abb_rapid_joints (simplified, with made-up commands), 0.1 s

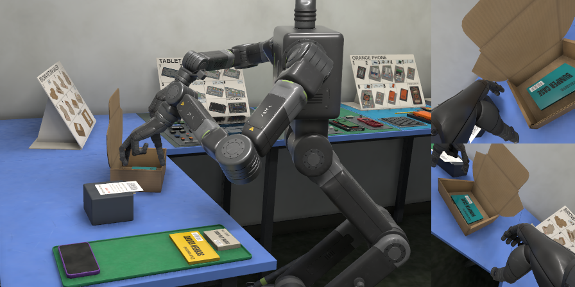R joints 58 67 -66 125 54 -60 36, 424 -222 142, 0 0 -100, 91 42 0, 62, tips 15 8 124, 21 85 125, 4 85 125, -12 86 121, -27 88 109. L joints 41 35 -49 118 23 -91 55, 466 141 108, 0 0 -100, -100 -1 0, 92, tips 15 6 125, 24 -100 125, 6 -100 125, -10 -41 66, -21 -39 60. Torso joints 283. Base. Camera 290 1723 623, -2 -96 -28, -100 1 4
T_ROB_R: MoveAbsJ [58.2,67.0,-65.5,125.4,54.4,-59.9,36.1], v10, fine, tool0;
T_ROB_R: g_MoveTo 62.1;
T_ROB_R: Set_thumb [14.7,8.0,124.1];
T_ROB_R: Set_index [20.8,85.4,125.2];
T_ROB_R: Set_middle [3.6,84.9,124.9];
T_ROB_R: Set_ring [-12.4,85.9,121.5];
T_ROB_R: Set_little [-27.2,88.1,109.5];
T_ROB_L: MoveAbsJ [41.4,34.9,-49.0,117.9,23.1,-91.3,55.3], v10, fine, tool0;
T_ROB_L: g_MoveTo 91.6;
T_ROB_L: Set_thumb [15.4,6.5,124.7];
T_ROB_L: Set_index [24.1,-100.2,125.4];
T_ROB_L: Set_middle [6.4,-100.0,125.0];
T_ROB_L: Set_ring [-9.9,-40.5,65.8];
T_ROB_L: Set_little [-21.4,-39.1,59.6];
Set_torso [283.4];
Set_base [0.0,0.0,0.0];

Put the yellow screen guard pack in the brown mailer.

T_ROB_R: MoveAbsJ [58.2,67.0,-65.5,125.4,54.3,-59.9,36.1], v10, fine, tool0;
T_ROB_R: g_MoveTo 61.8;
T_ROB_R: Set_thumb [14.8,8.1,124.2];
T_ROB_R: Set_index [20.7,85.6,125.2];
T_ROB_R: Set_middle [3.6,85.0,125.0];
T_ROB_R: Set_ring [-12.3,85.4,121.5];
T_ROB_L: MoveAbsJ [37.5,44.3,-44.2,120.7,28.0,-86.0,53.0], v400, fine, tool0;
T_ROB_L: g_MoveTo 86.9;
T_ROB_L: Set_thumb [15.4,5.3,124.8];
T_ROB_L: Set_index [24.1,-98.2,125.4];
T_ROB_L: Set_middle [6.4,-97.5,125.5];
T_ROB_L: Set_ring [-10.0,-40.6,65.3];
T_ROB_L: Set_little [-21.1,-39.0,59.4];
Set_base [0.1,0.0,0.0];
